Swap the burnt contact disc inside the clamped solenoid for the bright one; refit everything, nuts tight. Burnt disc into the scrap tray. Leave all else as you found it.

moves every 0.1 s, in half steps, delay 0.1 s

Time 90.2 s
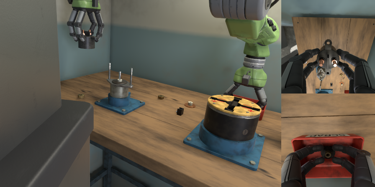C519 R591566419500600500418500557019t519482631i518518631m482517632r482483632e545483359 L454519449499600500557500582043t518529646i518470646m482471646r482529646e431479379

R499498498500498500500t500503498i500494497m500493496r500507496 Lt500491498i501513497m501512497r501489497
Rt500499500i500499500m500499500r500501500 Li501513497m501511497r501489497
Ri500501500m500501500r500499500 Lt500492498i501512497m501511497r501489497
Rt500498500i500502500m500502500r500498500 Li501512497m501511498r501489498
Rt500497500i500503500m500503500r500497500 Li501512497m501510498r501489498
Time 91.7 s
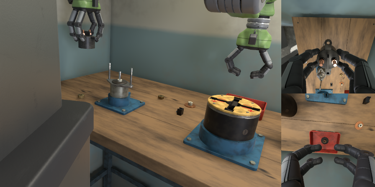C519 R584535419500600501411500546028t519478631i518522630m482522631r482478631e540481356 L454519449499600500557500582043t519529646i518470646m482471646r482529646e431479379

R385482506498482501500 Lt499490497i501514496m501513497r501487497
R379500506498482501500 Li501514496m501513497r501487497
R379510506498482501500 Lt500491498i501513497m501512497r501488497
R399534505498482501500 Li501513497m501512497r501488497
R432570503498482501500 Li501513497m501512497r501488497
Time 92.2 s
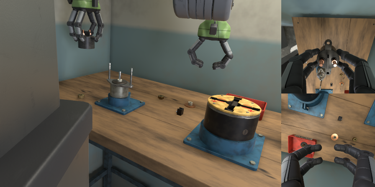C519 R553533422501600500405500530028t519478631i518522630m482523631r482478631e526485351 L454519449499600500557500582043t518529646i518471646m482471646r482529646e431479379

R462590501501484502500 Li501513497m501511497r501488497
R484588500501488502500 Li501513497m501511498r501488497
R497572497501494502500 Li501513497m501511498r501488497
R500550497 Li501512497m501511498r501488497
R500528497 Li501512497m501511497r501489497
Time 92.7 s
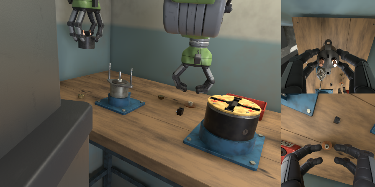C519 R546555422500600499402500520028t519478631i518522630m482523631r482478631e522492349 L454519449499600500557500582043t519529646i518471646m482471646r482529646e431479379

R500512497m500499500 Lt499492498i501512497m501511497r501489497
R499504498 Li501512497m501510497r501489497
Li501512497m501510497r501489497
R499500498 Lt500491498i501513497m501511497r501488497
Li501514497m501512497r501488497
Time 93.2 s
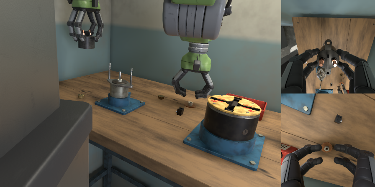C519 R546558422500600500402500520028t519478631i518522630m482522631r482478631e522493349 L454519449499600500557500582043t518529646i518470646m482471646r482529646e431479379

Lt500490498i501514497m501513498r501487497
Li501514497m501513498r501487497
Li501514497m501512498r501487497
R500504497t500497500i500503500m500503500r500497500 Lt499492498i501513497m502511497r501489497
R504516499 Lt499493498i502511498m502509498r502491498
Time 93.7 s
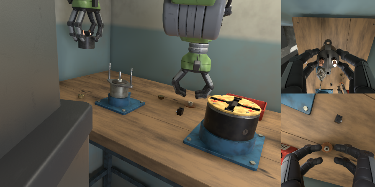C519 R546558422500600500402500520028t519478631i518522630m482522631r482478631e522493349 L454519449499600500557500582043t519529646i518470646m482471646r482529646e431479379

R506526500m500503500 Lt499494498i502509498m502508498r502492498
R504530502 Li502509498m502508498r502493498
R503528500 Li502510497m502509498r502491498
R500520500 Lt500491498i502514496m502513497r502488497
R499512498 Lt500489497i501516496m501515496r501485496
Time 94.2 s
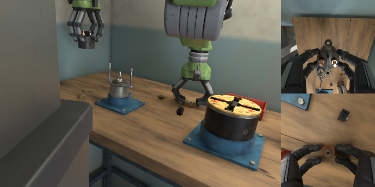C519 R548565423500600500402500520033t519475630i518525631m482525631r482475631e523493350 L454519449499600500557500582043t518529646i518470646m482471646r482529646e431479379

R499506496 Lt500488497i501517496m501516496r501484496
Li501517496m501515496r501484496
R499500498 Li501516496m501515496r501485496
Lt499489497i501516496m501514496r501485496
Lt499490498i501515497m502513497r501486497
Li502514497m502513497r502487497
Li502514497m502513497r502487497
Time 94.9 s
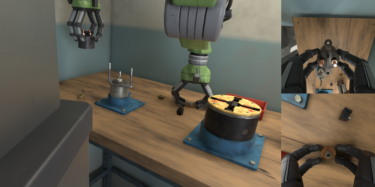C519 R548567423500600500402500520033t519475630i518525631m482525631r482475631e523493350 L454519449499600500557500582042t518529646i518471646m482471646r482529646e431479379

Lt500490498i502514497m502512497r502487497
Rt500507500i500495500m500495500r500505500 Lt500491498i502513497m502511497r502488497
Li502512497m502511498r502489498
Ri500495500m500495500r500505500 Lt499492498i502511497m502510498r502490498
Ri500495500m500495500r500505500 Li502511497m502509498r502490498
Ri500495500m500495500r500505500 Lt499493498i502511497m502509498r502490498
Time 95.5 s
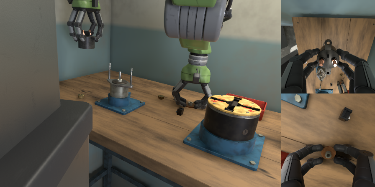C519 R548567423500600500402500520023t519482630i518520630m482520631r482479631e523494350 L454519449499600500557500582043t519529646i518471646m482471646r482529646e431479379

Rt500501500i500495500m500495500r500505500 Li502511498m502509498r502490498
Rt500497500i500498500m500499500r500501500 Li502511498m502510498r502490498
R497500497t500500499i500496498m500496498r500504498 Lt500491498i502512497m502511497r502488497
Rt500503498i500492496m500492496r500508496 Lt500490498i502513497m502512497r502487497
Rt500506497i500489494m500489494r500512494 Li502513497m502512497r502487497
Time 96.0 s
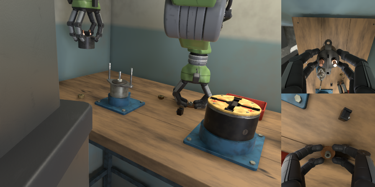C519 R548567423500600500402500520020t519481630i518517631m482517631r482481631e523494350 L454519449499600500557500582043t518529646i518471646m482471646r482529646e431479379

Li502513497m502512497r502488497
Lt499492498i502513497m502511497r502489497
R499492498 Li502512497m502510498r502490498
R499478498 Lt499493498i502511497m502509498r502490498
R500454500m500490495 Li502510497m502509498r502491498
R500434497500502500500 Li502511498m502509498r502490498
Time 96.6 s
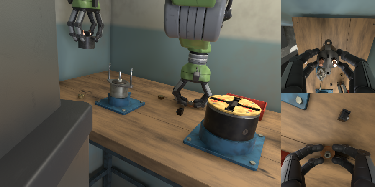C519 R548565423500600500402500520019t519482630i518517631m482516631r482481631e522493350 L454519449499600500557500582043t518529646i518470646m482471646r482529646e431479379

R499414498500508500500 Lt500491498i502512497m502511497r502489497
R497400497500512500500 Lt500490498i502513497m502512497r502488497
R487394498499514498500 Li501514497m501513497r501487497
R469396495497516500500 Li501514497m501512497r501488497
R443416491498516501500 Lt499491498i501513497m502512497r502488497
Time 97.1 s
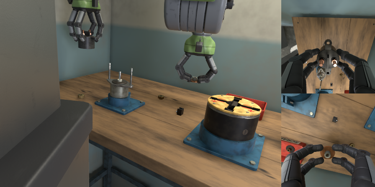C519 R547542422500600501404500528019t519482630i518517631m482516631r482481631e522490349 L454519449499600500557500582043t519529646i518470646m482471646r482529646e431479379

R412450486498514501500 Lt499492498i502512497m502511497r502489497
R394476483498514501500 Lt499493498i502511498m502510498r502490498
R388490482500516500500 Li502511498m502509498r502491498
R388498482500516500500 Li502511498m502510498r502491498
R389500481498514501500 Lt500491498i501512497m502511497r502489497
